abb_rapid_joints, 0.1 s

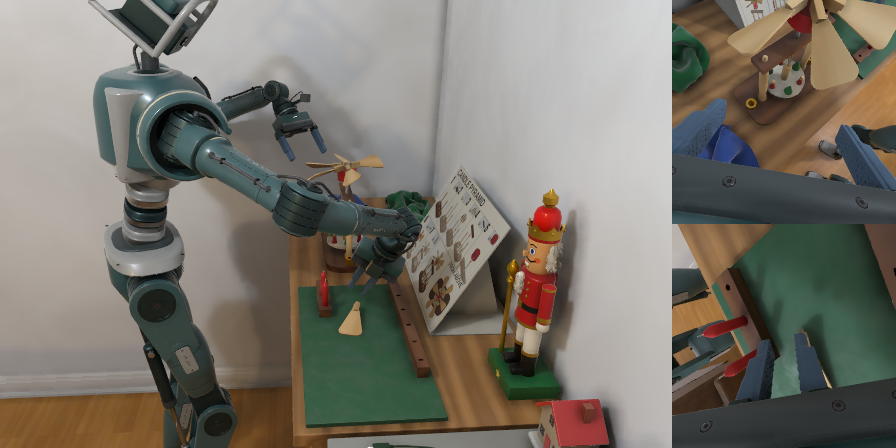R joints 61 64 -84 83 110 -78 -41, 397 -328 78, -28 42 -86, 73 -49 -47, 22. L joints 43 51 -36 111 88 -75 -28, 466 153 258, 21 -64 -74, -95 -32 0, 110. Torso joints 487. Base. Camera -176 -1421 773, 39 83 -40, 91 -42 1
T_ROB_R: MoveAbsJ [61.5,63.6,-84.3,83.5,109.5,-77.7,-41.2], vmax, fine, tool0;
T_ROB_R: g_MoveTo 21.9;
T_ROB_L: MoveAbsJ [43.4,50.7,-35.7,111.1,88.2,-74.6,-27.8], vmax, fine, tool0;
T_ROB_L: g_MoveTo 110.0;
Set_torso [486.7];
Set_base [0.0,0.0,0.0];

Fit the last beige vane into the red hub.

T_ROB_R: MoveAbsJ [60.0,61.1,-84.2,75.7,110.5,-80.6,-49.4], vmax, fine, tool0;
Set_base [-0.1,0.2,0.0];
